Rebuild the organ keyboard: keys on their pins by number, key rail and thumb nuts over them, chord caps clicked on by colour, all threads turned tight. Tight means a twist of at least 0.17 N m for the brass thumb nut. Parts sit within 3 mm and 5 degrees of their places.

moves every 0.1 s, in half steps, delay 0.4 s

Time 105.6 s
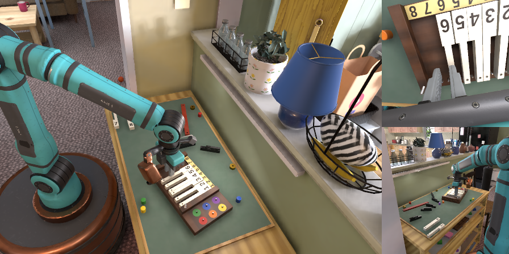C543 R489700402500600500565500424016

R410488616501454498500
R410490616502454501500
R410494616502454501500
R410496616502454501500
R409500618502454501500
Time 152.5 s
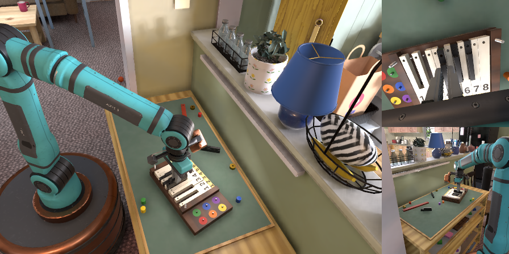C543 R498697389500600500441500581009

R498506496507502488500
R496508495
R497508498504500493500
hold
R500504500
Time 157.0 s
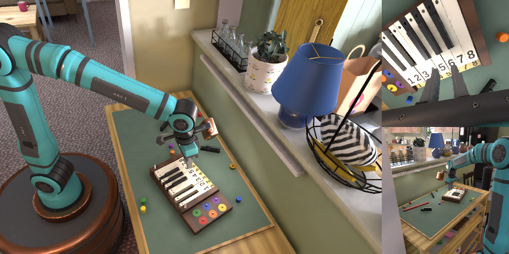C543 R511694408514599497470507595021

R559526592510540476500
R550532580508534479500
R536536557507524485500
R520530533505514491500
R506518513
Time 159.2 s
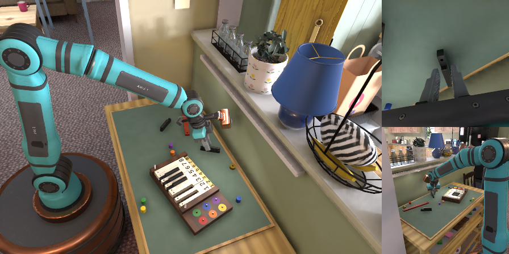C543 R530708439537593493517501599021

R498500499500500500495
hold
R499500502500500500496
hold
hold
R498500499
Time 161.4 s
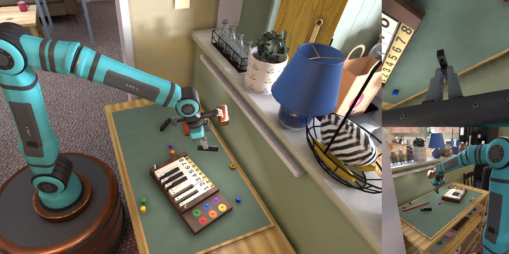C543 R524695425536593501498500600009

R437500373501450498500
R438508378499452497500
R449520396499460497500
R459528421499470497500
R475530452501482498500
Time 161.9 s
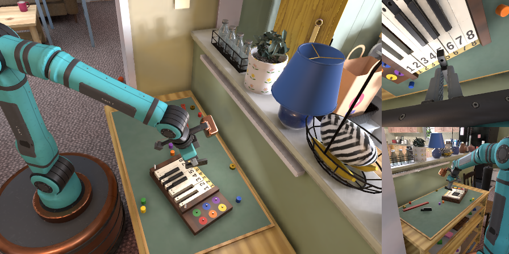C543 R511691399533593514463499593009

R487526478500490500500
R494516494
hold
hold
hold
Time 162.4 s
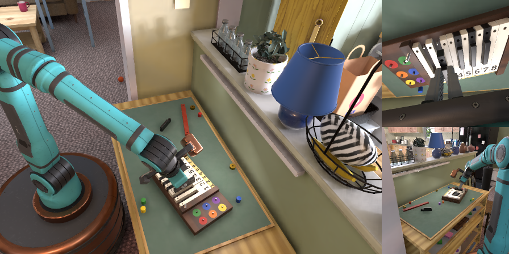C543 R503695380531592523442500582009

R500504500
R499508497
R499512497
R498512499
R499512502
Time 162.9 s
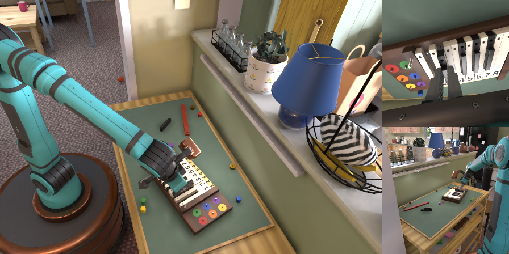C543 R502696380531592523441500581009

R499514502
R499518502
R499520502
R499520502
R499518502
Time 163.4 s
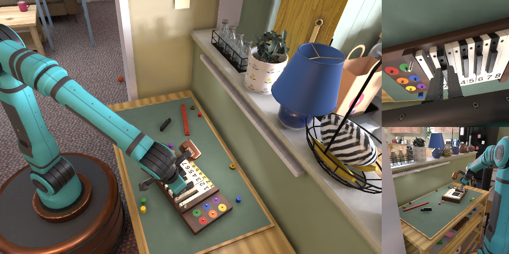C543 R503699379530593523441500581009

hold
hold
hold
R498502499498500499506
hold
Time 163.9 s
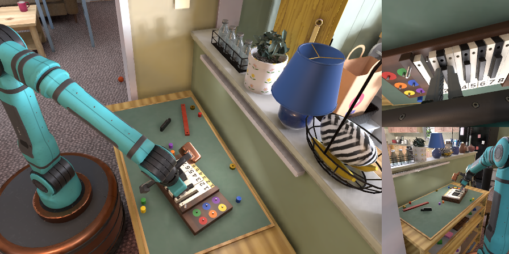C543 R503702380530593523441499581009

hold
R499502502
hold
hold
R499486502
R499472502
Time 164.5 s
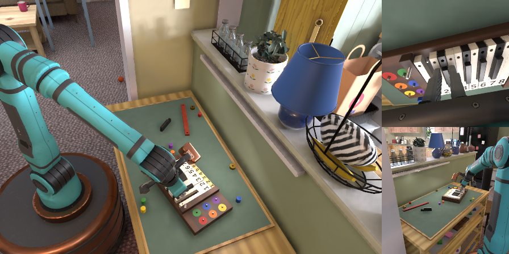C543 R503702380531593522441500581015

R498468503502502501500
R498474508502506501500
R496484518504514505500
R493484531505522508500
R490484543507530511500
R487484553508538514500
R487486560509544515500
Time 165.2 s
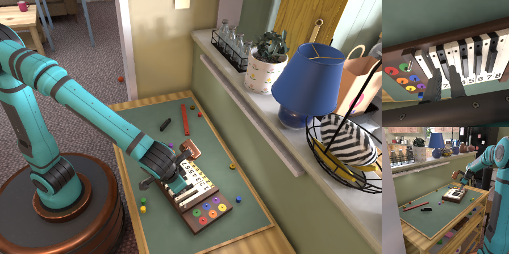C543 R502697380531593522443499582015

R485488563509546515500
R486490564509546515500
R486492562509546515506
R488492563508548514500
R486494562509548512500
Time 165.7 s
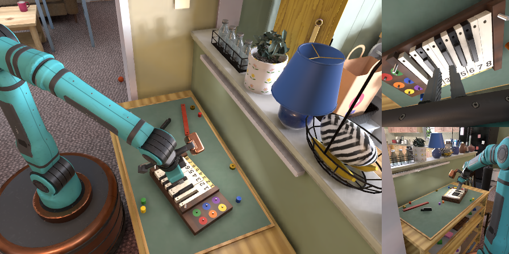C543 R500694390527594520465491593015

R486496564509548512500
R486496562508548514500
R486496564508548514500
R485498563506548513500
R485498563506548513500
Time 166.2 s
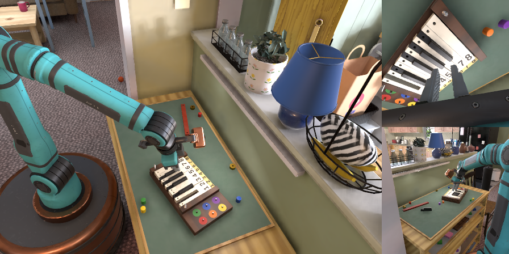C543 R498692403524596517500483599021

R485500563506548513500
R488500563506548513500
R488502563504548512500
R486502562504548512500
R485502563504548509500
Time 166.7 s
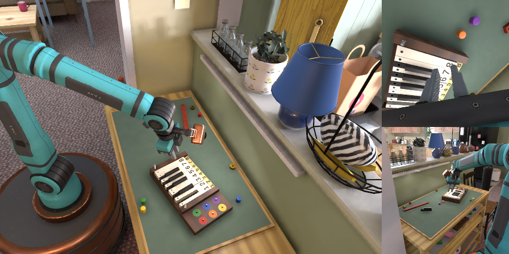C543 R495691416519597514536480591021

R485502563504548509500
R485504563504548509500
R486504562503548511500
R486506562503548511500
R488506563503550511500
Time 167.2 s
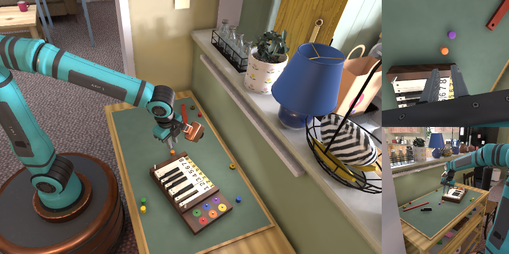C543 R492692429515598511567482572021

R488508563503550511500
R488508563501550510500
R486508562501548510500
R485510563500548507500
R485510563500550507500
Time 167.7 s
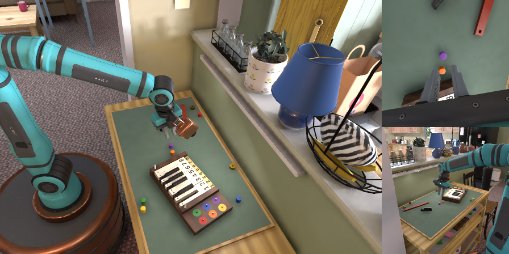C543 R489693442511599507589487544021

R485512563500550507500
R486512562499550509500
R486514562499548509500
R486516562498548508500
R487518560499548506500
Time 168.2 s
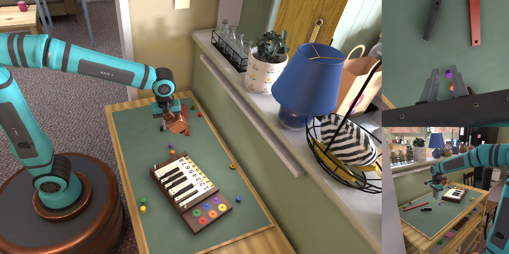C543 R486694455507600504599493509021

R486520557499546506500
R489524549499540506500
R490524539500530504500
R494522525499520502500
R494518513
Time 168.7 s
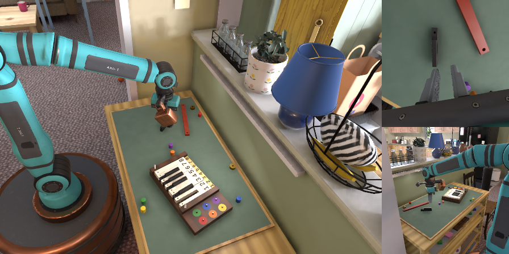C543 R484697468503600501597498474021

R497512505500504500500
hold
hold
hold
R501512505
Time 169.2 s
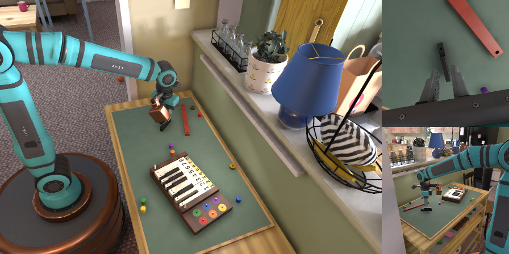C543 R482702474501600500590499457021

R503522511
R502528513
R500528507500502500500
R498522503
R499520502
hold
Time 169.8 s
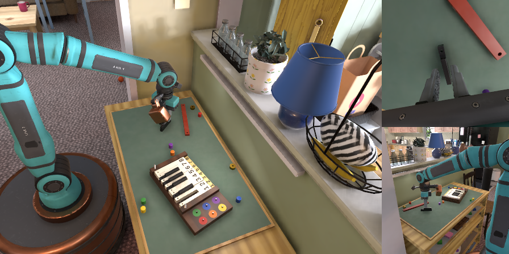C543 R483704476500600500590500457021

hold
R498502499
R498502499500500500495
hold
R498502499500500500495
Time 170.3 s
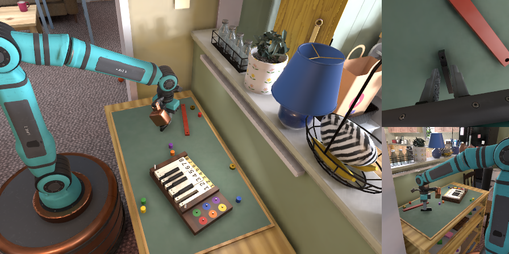C543 R483708476500600500590500456021

hold
R498500499500500500496
hold
hold
hold
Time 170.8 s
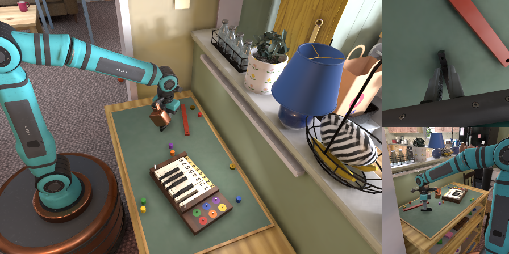C543 R483708476500600500590500456012

R498482499500500500497
R498464499
R498458496500496500500
R499468490500492500500
R502478478500484500500
R506478466500476500500
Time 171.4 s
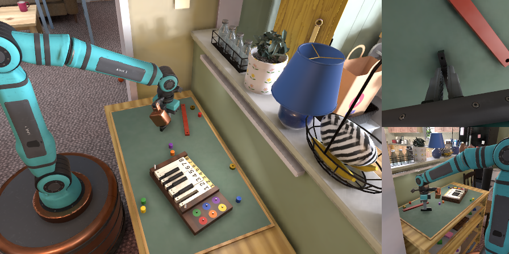C543 R483707476500600500590500456009

R510476452500464500500
R512476442500456500500
R512480435500452500500
R514482431501450498500
R514484431501450498500
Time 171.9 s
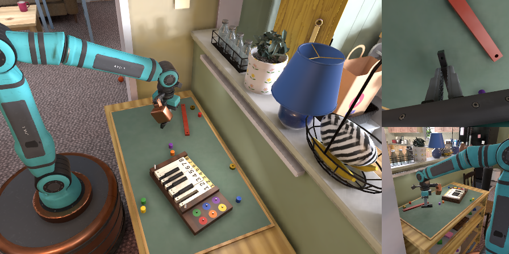C543 R484700473500600500594500465009

R513486433498450499500
R513486433498450499500
R513488433498450499500
R513488433500450500500
R513490433500450500500
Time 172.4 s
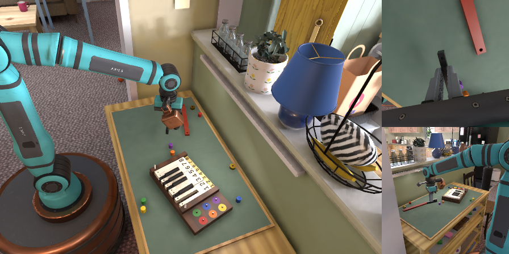C543 R487696459500600501600500500009

R513490433500450500500
R515490434498450499500
R515490434498450499500
R515492434498450499500
R514494431500450500500
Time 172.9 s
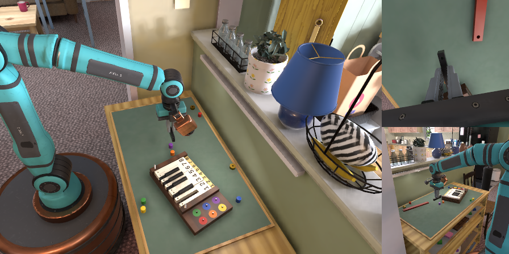C543 R490694445499600500593500536009

R513496433500450500500
R513496433500450500500
R513496433499450497500
R513496433499450497500
R513496433498450499500
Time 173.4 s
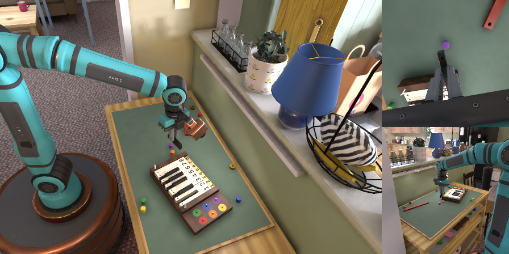C543 R494692431500600500574500567009

R513498433500450500500
R515500434500450500500
R513500433500450500500
R513500433498450499500
R513500433498450499500
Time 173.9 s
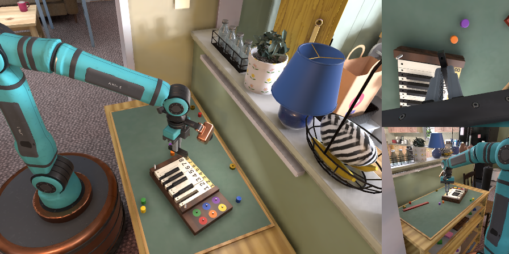C543 R497691417500600500545500589009

R515502434498450499500
R515502434500450500500
R515504434500450500500
R513506433500450500500
R513508433498450499500
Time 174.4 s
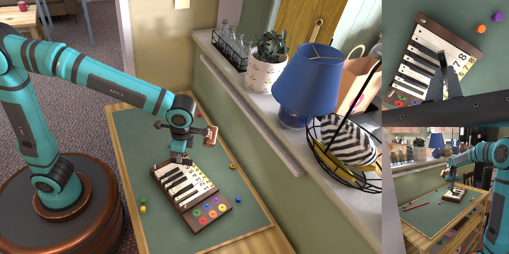C543 R501690403500600500510500599009

R513508433498450499500
R515508434498450499500
R512512437500452500500
R512516442500456500500
R509520454500466500500
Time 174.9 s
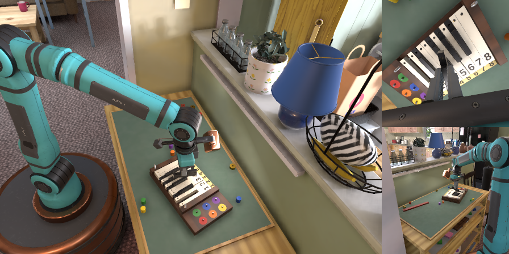C543 R504691389500600500474500596009

R506522466498476499500
R504522482498486499500
R500516493
R498510499
hold
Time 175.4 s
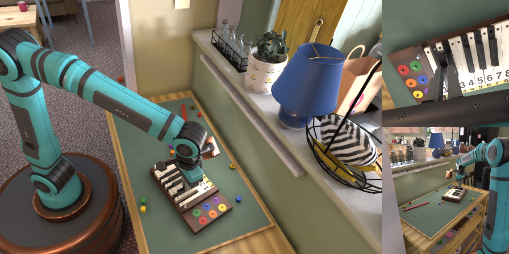C543 R507694377500600501445500584009

hold
hold
R498504499
R498508499500502500500
R498512499
